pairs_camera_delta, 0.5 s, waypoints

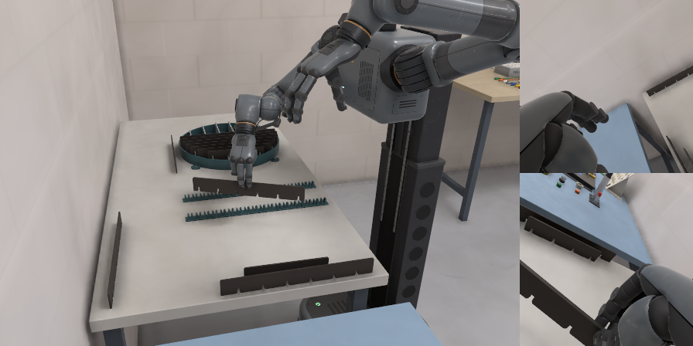R -36 25 1298, 0 92 38, -17 38 -91, 0, tips 16 40 123, 24 55 124, 6 54 124, -13 42 57. L 110 -126 877, 0 90 43, 91 -18 37, 96, tips 17 13 122, 29 -106 123, 6 -107 125, -18 -107 121. Base. Camera 725, 0 -90 -44

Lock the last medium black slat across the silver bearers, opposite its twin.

R: position x=-56 y=-61 z=+124 rotation rx=+0.1 ry=+30.5 rz=+14.6 thumb thumb_x=+4 thumb_y=+24 thumb_z=-11 index index_x=-1 index_y=-14 index_z=-6 middle middle_x=+0 middle_y=-12 middle_z=-6 ring ring_x=+0 ring_y=+0 ring_z=+0 | L: position x=+0 y=-1 z=+0 rotation rx=-0.1 ry=+0.0 rz=+0.0 | base forward=+0 left=+0 turn_left=+0.0
